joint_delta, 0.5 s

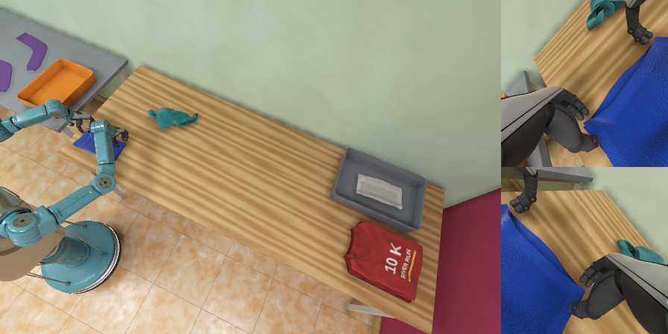R joints 76 13 -51 67 42 -87 29, 642 -110 31, -27 -4 -96, 95 15 -27, 42, tips 15 19 125, 21 75 125, 4 75 126. L joints 79 18 -61 72 48 -86 39, 629 111 30, -27 2 -96, -96 9 27, 42, tips 15 -18 125, 21 -75 125, 4 -75 126. Torso joints 211. Base. Camera 232 -999 1296, 43 12 -90, 42 -90 8

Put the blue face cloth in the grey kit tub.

R475530500577463531532499t500500500i500500500m500501500 L482529500572455530537500t500500500i500500500m500500500 B500500500
